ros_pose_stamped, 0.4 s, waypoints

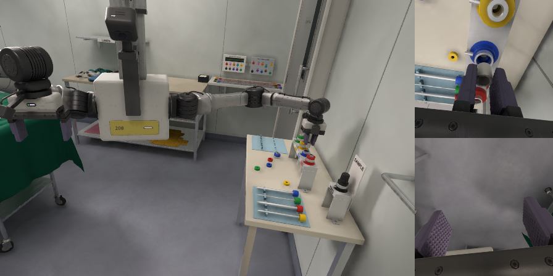R 485 -182 1184, 0 0 -100, 0 -100 0, 94. L 205 803 998, 0 0 -100, 34 94 0, 20. Base. Camera 1099 101 1464, -88 20 -43, 19 98 7
right_pose: {position: {x: 0.4851, y: -0.1817, z: 1.1841}, orientation: {x: 1.000, y: 0.000, z: 0.000, w: 0.000}}
right_gripper: {position: 0.0940}
left_pose: {position: {x: 0.2051, y: 0.8031, z: 0.9977}, orientation: {x: 0.173, y: 0.985, z: -0.002, w: 0.002}}
left_gripper: {position: 0.0203}
base: {forward: 0.0000, left: 0.0000, turn_left: 0.000}

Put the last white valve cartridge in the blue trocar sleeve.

left_pose: {position: {x: 0.2068, y: 0.8030, z: 0.9778}, orientation: {x: 0.173, y: 0.985, z: -0.002, w: 0.002}}
left_gripper: {position: 0.0000}
